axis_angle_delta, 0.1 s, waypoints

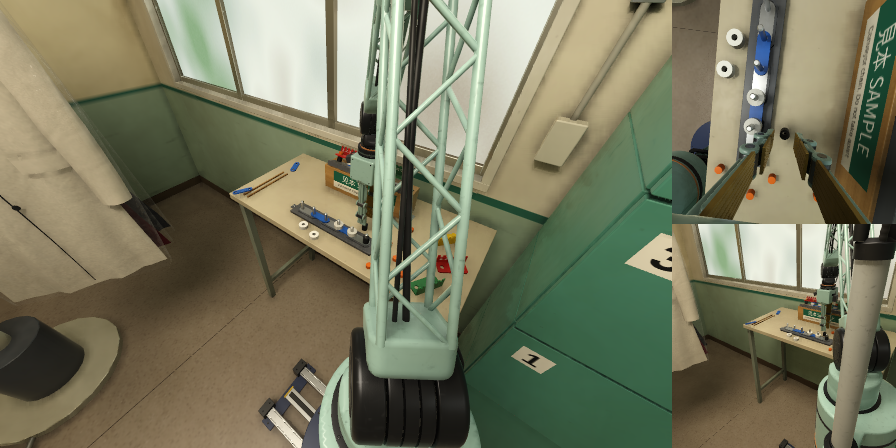R 371 -469 71, -1 2 -100, -1 -100 -2, 39. Base. Camera 31 144 665, 45 -58 -68, -79 -61 0

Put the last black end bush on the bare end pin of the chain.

position: 0.1 0.0 -0.7; rotation: -0.76 -0.64 0.10 1.3
base: 0.0 0.0 0.0
